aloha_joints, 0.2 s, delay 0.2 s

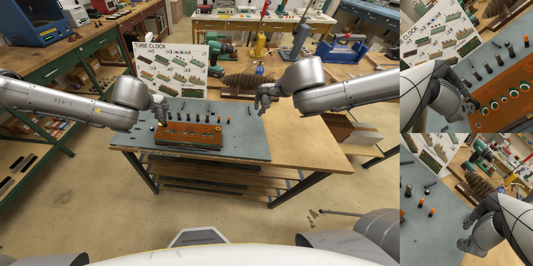R joints 110 83 -126 137 43 -50 96, 566 -281 168, 0 0 -100, 100 -1 0, 10, tips 15 32 134, 17 70 135, 7 47 80, -11 43 71. L joints 90 62 -100 135 41 -65 98, 570 116 137, 1 0 -100, -98 19 -1, 4, tips 16 -36 134, 17 -64 135, 7 -48 68, -11 -47 60. Torso joints 722. Base. Head -4 50. Camera 132 -7 557, 64 -5 -77, -7 -100 0
[1.567, 1.085, -1.738, 2.361, 0.714, -1.143, 1.705, 0.04, 0.016, -0.036, 0.134, 0.017, -0.064, 0.135, 0.007, -0.048, 0.068, -0.011, -0.047, 0.060, 1.913, 1.449, -2.198, 2.393, 0.749, -0.876, 1.680, 0.10, 0.015, 0.032, 0.134, 0.017, 0.070, 0.135, 0.007, 0.047, 0.080, -0.011, 0.043, 0.071, 0.722, 0.000, 0.000, 0.000, -0.071, 0.868]

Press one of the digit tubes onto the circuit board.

[1.535, 1.068, -1.745, 2.359, 0.679, -1.150, 1.720, 0.00, 0.020, -0.069, 0.118, 0.023, -0.032, 0.118, 0.007, -0.048, 0.068, -0.012, -0.047, 0.060, 1.913, 1.450, -2.198, 2.394, 0.748, -0.877, 1.680, 0.10, 0.015, 0.031, 0.134, 0.016, 0.070, 0.135, 0.006, 0.047, 0.080, -0.011, 0.043, 0.071, 0.722, 0.000, 0.000, 0.000, -0.070, 0.868]
